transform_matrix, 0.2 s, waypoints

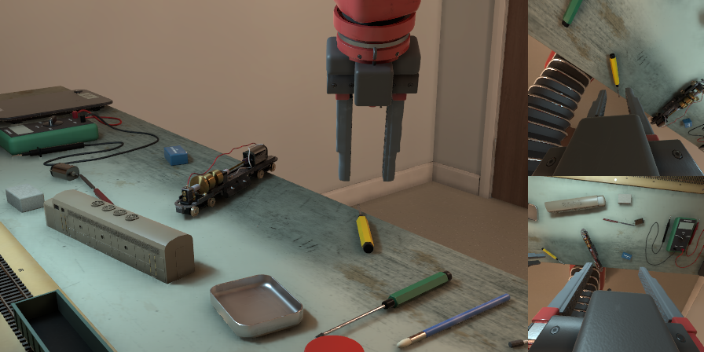R 630 -332 1160, 0 0 -100, 0 -100 0, 80. L 540 -19 927, -22 -25 -94, 76 -65 0, 32. Camera 991 447 1140, -54 -78 -32, -82 58 -3
right matrix: 1.000 -0.001 -0.001 0.630 -0.001 -1.000 0.002 -0.332 -0.001 -0.002 -1.000 1.160; gripper: 0.080
left matrix: 0.617 0.757 -0.218 0.540 0.712 -0.654 -0.254 -0.019 -0.335 0.002 -0.942 0.927; gripper: 0.032

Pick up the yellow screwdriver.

right matrix: 1.000 0.000 -0.002 0.630 0.000 -1.000 0.001 -0.332 -0.002 -0.001 -1.000 1.160
left matrix: 0.587 0.781 -0.213 0.534 0.734 -0.625 -0.266 -0.029 -0.341 0.000 -0.940 0.917
